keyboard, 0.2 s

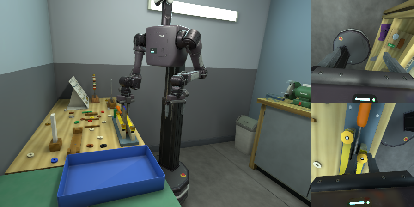R -181 369 1114, 0 100 0, 78 0 63, 25. L 141 340 1059, 0 100 0, -88 0 -48, 110. Base. Camera 1252, 1 26 97, 100 -5 0

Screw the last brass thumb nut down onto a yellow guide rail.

R> q5 z12
